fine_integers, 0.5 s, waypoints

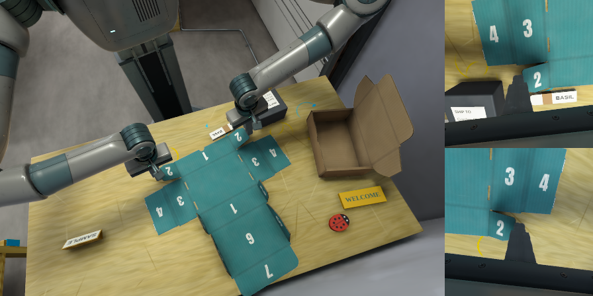R 424 -155 51, 0 -11 -99, 1 -99 11, 0. L 419 212 53, 0 11 -99, 1 -99 -11, 0. Base. Camera 769 -34 836, -39 15 -91, 45 89 -5
42390,-15471,5128,30357,174,39,0,41920,21211,5250,-30351,-178,-36,0,0,0,0

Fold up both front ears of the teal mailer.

42243,-16364,1881,33303,192,-30,33,41865,22091,2003,-33306,-193,-11,0,19,-13,-5
